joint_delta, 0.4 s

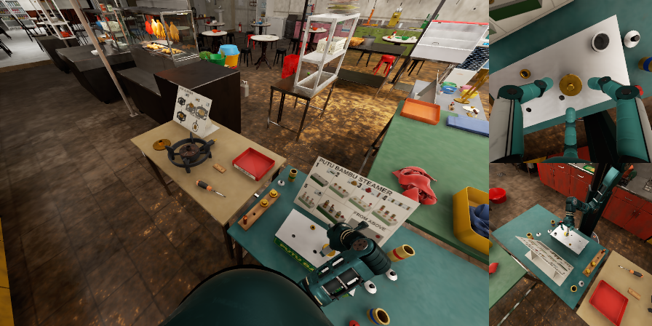R joints 61 14 112 36 -95 129, 335 -327 157, 8 -9 -99, -100 -1 -8, 64, tips 0 -41 153, 35 20 153, -34 20 153. Torso joints 707. Base. Camera 110 5 843, 69 4 -72, 6 -100 0

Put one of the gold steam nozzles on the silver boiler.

R500476447498562455489t500506499i493496499m507496499 B500500500
